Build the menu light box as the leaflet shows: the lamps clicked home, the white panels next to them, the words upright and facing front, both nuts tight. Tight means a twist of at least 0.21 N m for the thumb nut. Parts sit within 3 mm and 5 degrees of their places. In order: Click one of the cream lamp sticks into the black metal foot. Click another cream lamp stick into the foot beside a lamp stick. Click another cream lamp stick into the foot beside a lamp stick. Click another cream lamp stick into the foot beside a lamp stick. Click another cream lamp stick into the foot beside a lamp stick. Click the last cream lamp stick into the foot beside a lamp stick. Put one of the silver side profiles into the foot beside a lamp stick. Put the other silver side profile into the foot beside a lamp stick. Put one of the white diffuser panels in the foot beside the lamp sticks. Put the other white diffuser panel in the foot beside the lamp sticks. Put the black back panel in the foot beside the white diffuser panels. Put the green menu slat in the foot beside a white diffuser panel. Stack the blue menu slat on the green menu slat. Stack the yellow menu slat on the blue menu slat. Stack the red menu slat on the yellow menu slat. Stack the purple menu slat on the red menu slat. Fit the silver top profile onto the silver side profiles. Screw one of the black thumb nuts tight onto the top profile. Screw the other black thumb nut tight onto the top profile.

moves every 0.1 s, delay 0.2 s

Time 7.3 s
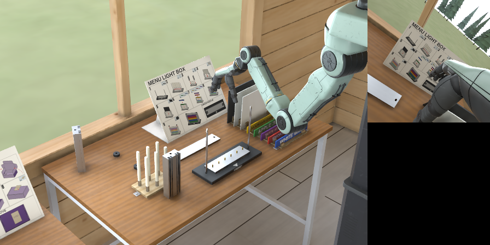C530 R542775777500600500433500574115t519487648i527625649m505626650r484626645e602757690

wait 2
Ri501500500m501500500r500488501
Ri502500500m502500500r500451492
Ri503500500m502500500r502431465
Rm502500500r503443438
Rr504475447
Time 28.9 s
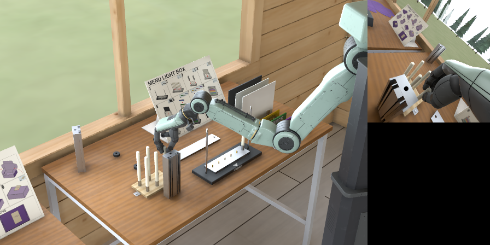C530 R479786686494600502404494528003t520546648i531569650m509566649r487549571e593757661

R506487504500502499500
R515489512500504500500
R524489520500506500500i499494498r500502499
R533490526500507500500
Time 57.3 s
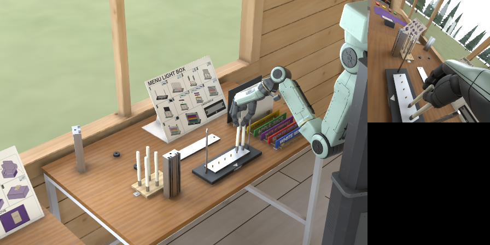C530 R557784730486599496401487507000t520548648i532570650m508563648r487552567e633769668

R500501499
R500498500
R500496500
R500495500t502504499i499493498m500503502
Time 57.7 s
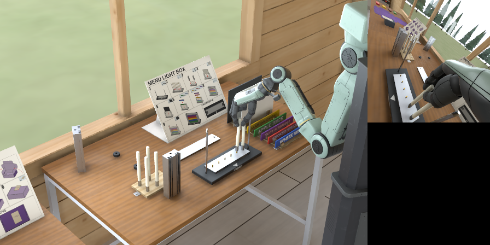C530 R557783730487599496401487507000t520548648i531571650m508563648r487552567e632770668

R500496500
Ri498491497
Rt501504499
R500500500i498492497
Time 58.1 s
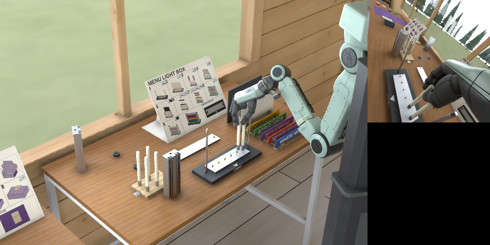C530 R557782729487599496401487507000t520548648i532570650m507563649r487552567e632769669

hold
R498502500
R497504500m501502501
hold
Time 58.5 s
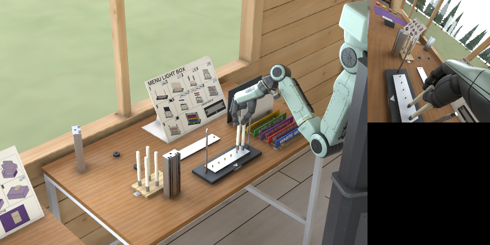C530 R556782730487599496401487507000t519547648i531570650m507563649r487552567e632769669

R499501500
hold
hold
R501500501
R502501501
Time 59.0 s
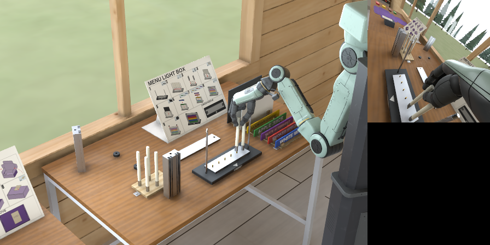C530 R556783730487599496401487507000t519547648i532570650m508563649r487552567e632769669

R502503501
R501504500
R500504500
R500503500
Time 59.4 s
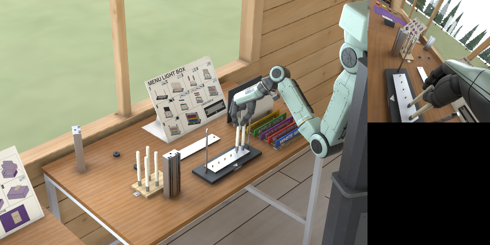C530 R557784730487599496401487507000t519547648i532570650m508563649r487552567e632769668

R500503500
Rt502507498i498492497
Rt502508498i498491497m500501501
Rt502508497m500501500
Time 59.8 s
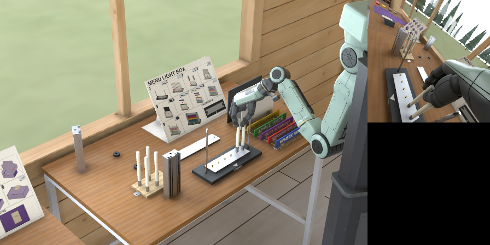C530 R556784730487599496401487508000t519547648i532570650m508563649r487552567e632769668

Rt502510497i497489496m500499500
Rt503516494i496486495m500497499r500499501
R500503500t503517493i496485494
Rt503518493m500496498
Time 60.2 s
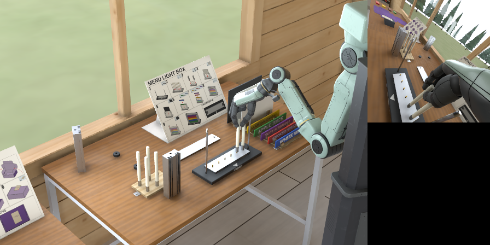C530 R556784730487599496401487508000t519548648i532570650m508563649r487552567e632769668

R500504499i497484494
R500505498501500500500t503517494m500497499r500501499
R499506496503500499500
R499507497
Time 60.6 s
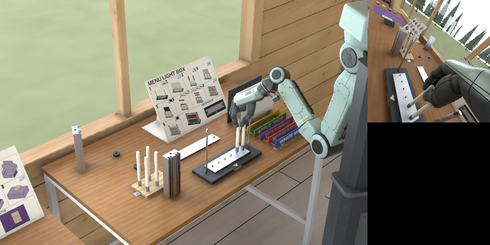C530 R556785730487599496401487508000t519548648i531569650m508562648r487551568e633770667

R499510498
R500512499
R500513499500500499500
R500510500
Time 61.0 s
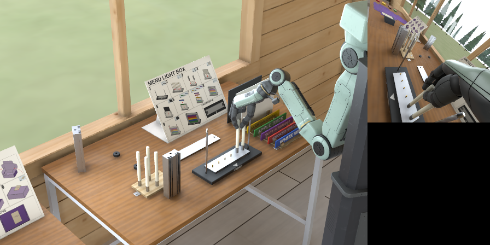C530 R556786729487599499401487507000t519549648i532569650m508562649r487552567e634770665

Rt503519492i497489496m500493496
hold
hold
R500506500t501509497i498494498m499497498
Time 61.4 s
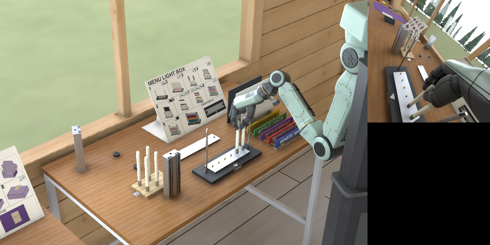C530 R556787729487599500401487507000t519550647i532570650m508562648r487552567e634770665

R500504499t500499501i500499500m500500501
R499503500t500498501i500499500m500501501
Ri500500499m500501500
Rt500499499i499500499m500502500
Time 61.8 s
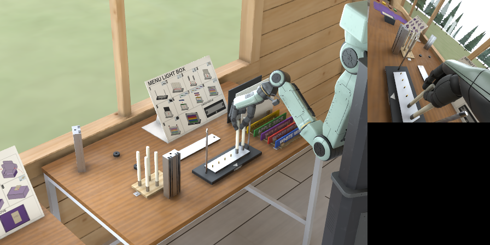C530 R556787729487599499401487507000t519549648i533571650m508562648r487552567e634770665

Rt500499499m500503500
Rt500495500i499504500m500507501r500500501
Rt500490501i499508500m501516502r500498505
Rt500496501i499503500m501512502r500498506
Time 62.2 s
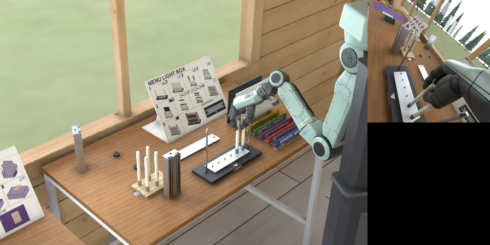C530 R556787729487599499401488507002t519547647i532573650m507563647r487552567e634770665

R500494500t500496501i499503500m501508501r500499506
R500485500t500494500i499503500m500504500r500499506
R500478500t500490500i500507500m500506500r500499505
R500475500i500504500r500499504
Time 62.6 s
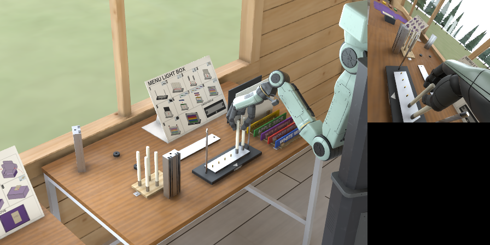C530 R556785729488599499401488507021t519538648i531579650m508578649r487550575e633770666

R497474498500501500500
R491475495500503500500i500499500r500499502
R479475489500505499500
R467476483500506499500
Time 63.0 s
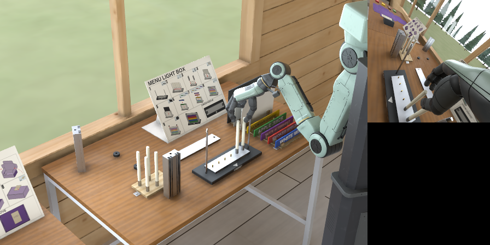C530 R555775728487599500401487509033t519531648i531583650m508582649r487549579e630769670

R458480479500506499500
R454485477500507499500
R452489477500507500500
R451493477500507500500
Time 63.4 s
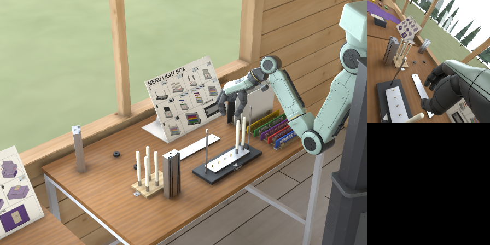C530 R540765721490599501402490518033t519530648i531582650m508583649r487548580e620766672

R451497477500506500500
R450500478500506500500
R450502479500506500500
R450504479501506500500
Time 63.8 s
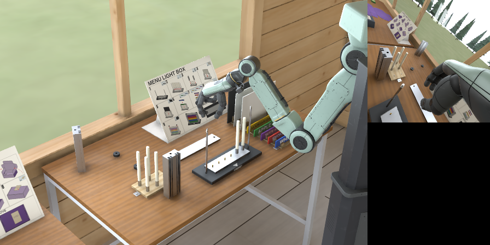C530 R516763709491600501405491529033t519530648i531582650m508583649r487548580e608763670

R450506479501506500500
R451507479500506500500
R451508480500506500500
R451510481500506501500
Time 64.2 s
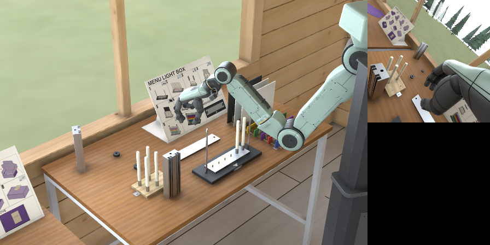C530 R493765700493600502408493538033t519530648i531582650m508583649r487548580e594758667

R451512480501506501500
R452513480501506500500
R458515482500506500500
R466517486500506501500
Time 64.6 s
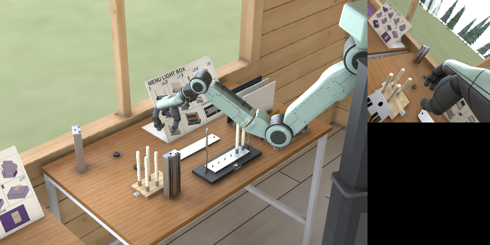C530 R472770691495600503412494546033t519530648i531582650m508583649r487548580e581749662

R479518492500504501500
R492516498500502501500
R499511501
R501505501
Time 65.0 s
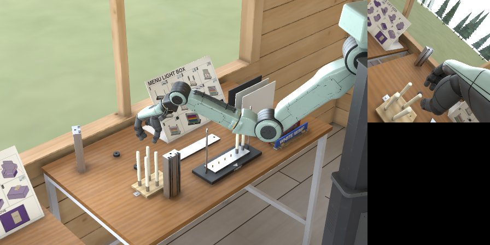C530 R462776686495600503415495552033t519530648i531582650m508583649r487548580e574744660

hold
hold
R500506500t501502500i500498500m500498500
R500511500t501504500i500496500m500496500
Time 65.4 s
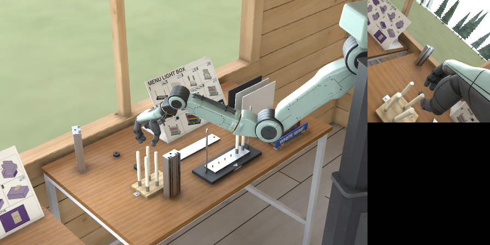C530 R461778686495600503415494552033t519530648i531582650m508583649r487548580e575745660

R501516500i500496500m500496500
R500518500501500500500t500503500i500496500m500496500
R500516500t500503500i500496500m500496500
R500510500t500503500i500496500m500496500
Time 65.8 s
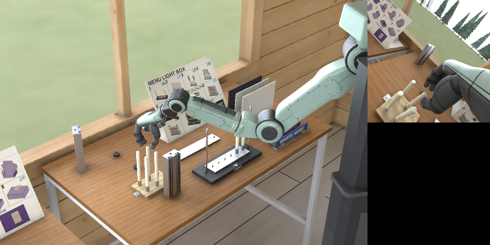C530 R461785686495600503415494552025t520534648i531578650m508578649r487548580e576746659

R501505500t500503500i500496500m500496500
Rt500503500i500495500m500496500
Rt500503500i500495500m500496500
Rt499503500i500495500m500496500
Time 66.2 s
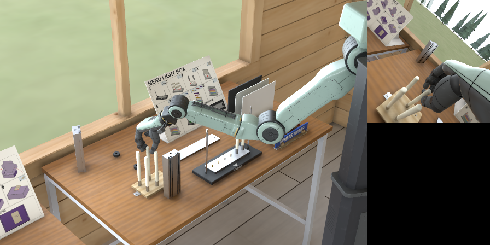C530 R462787686495600504415494552016t520538648i531572650m508573650r487548580e577746659

Rt499503500i500495500m500496500
Rt500503500i500495500m500495500
Rt500504500i500495500m500495500
Rt500499500i499500500m500495500
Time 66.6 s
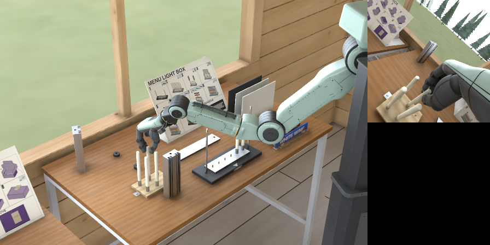C530 R461787686495600504415494552008t519541648i531567650m508568650r487548580e577746659

Rt500503499i499498499m500499499
Rt501508497i499496498m499498498r500501497
Rt501511497i499495498r500500496
Rt501509498
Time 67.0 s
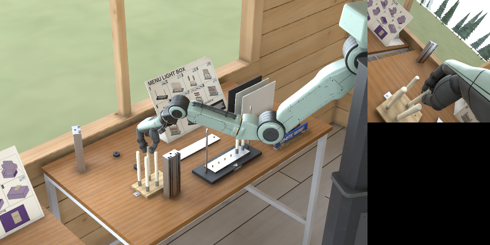C530 R462787686495600504415494552006t519541649i531565650m508565650r487548580e577746659

Rm500497499r500500497
Rr500500497
Rr500500497
R500499500r500501497
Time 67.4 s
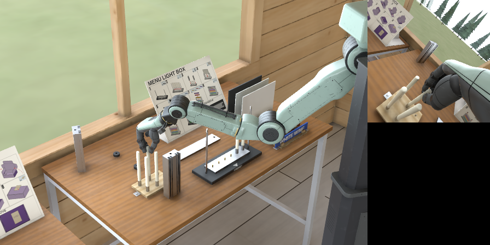C530 R462787686495600504415494552004t519543648i531565650m508565649r487548575e577746659

R500492500i499495498r500501497
R500486500r500501497
R502485501t502509497r500501497
R506487503
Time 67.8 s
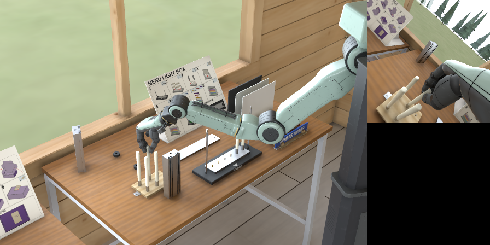C530 R461785686494600504415493552004t519543648i531565650m508565649r487549571e576746659

R515489507i499494498r500501498
R524490512m500496498r500502498
R534489518499501500500t501509497
R542488522t501510497i498493498
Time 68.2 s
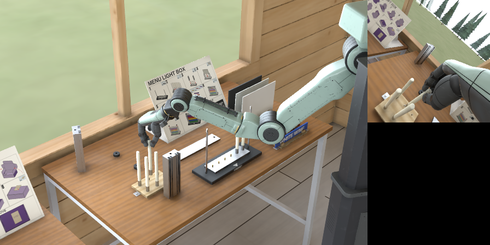C530 R466780688494600504415493552003t519543648i531565650m508565649r487551568e580749660

R546488523500501500500
R546489523
R546490523t502511497
R546491522
